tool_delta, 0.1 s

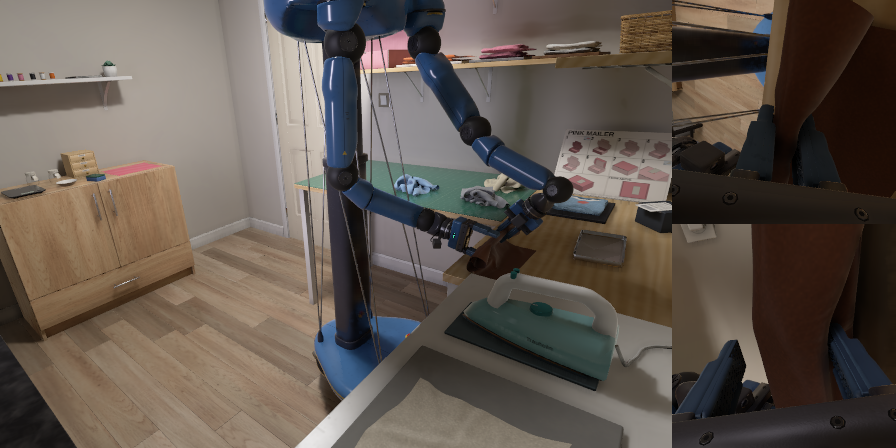R 431 508 1074, 74 17 -65, -13 98 12, 72. L 495 515 1167, -48 77 43, 57 64 -51, 20. Base. Camera 1380, -2 36 93, 100 6 0

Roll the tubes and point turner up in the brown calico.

R500501500500500500497 L500500500500500500497 B500500500
